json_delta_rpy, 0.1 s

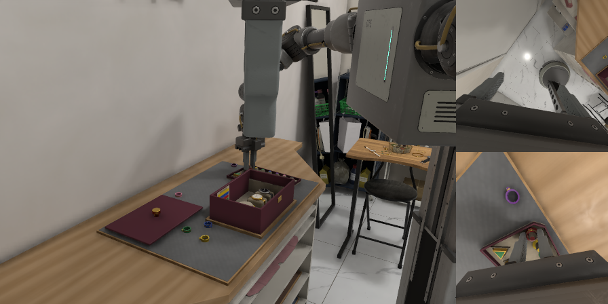R 369 -545 31, 0 0 -100, -77 -64 0, 22. L 396 512 492, 0 0 -100, 0 -100 0, 110. Base. Camera 408 815 552, 3 -95 -32, -100 -4 2

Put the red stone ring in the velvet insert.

{"right": {"grip": 0.00}}
